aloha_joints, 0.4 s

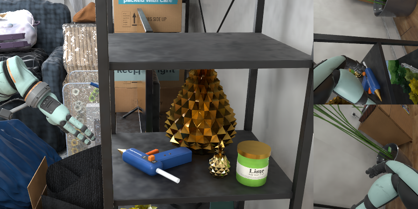R joints 18 40 -25 130 24 -43 151, 497 -98 915, 39 92 7, 84 -33 -43, 81, tips 13 -10 103, 18 89 104, 3 90 105. L joints -5 16 -8 134 4 -88 22, 402 324 753, 13 58 -80, -99 12 -7, 81, tips 13 11 103, 18 -88 105, 4 -90 105. Torso joints 180. Camera 1081 -195 1125, -60 72 -33, 77 64 1
[-0.084, 0.288, -0.132, 2.331, 0.070, -1.537, 0.381, 1.00, 0.013, 0.011, 0.103, 0.018, -0.088, 0.105, 0.004, -0.090, 0.105, 0.320, 0.692, -0.431, 2.273, 0.414, -0.751, 2.639, 1.00, 0.013, -0.010, 0.103, 0.018, 0.089, 0.104, 0.003, 0.090, 0.105, 0.180]

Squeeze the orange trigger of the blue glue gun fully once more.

[-0.105, 0.275, -0.152, 2.350, 0.048, -1.543, 0.386, 1.00, 0.013, 0.012, 0.103, 0.018, -0.090, 0.104, 0.004, -0.090, 0.105, 0.320, 0.692, -0.431, 2.273, 0.414, -0.752, 2.639, 1.00, 0.013, -0.010, 0.103, 0.018, 0.089, 0.104, 0.003, 0.090, 0.105, 0.180]
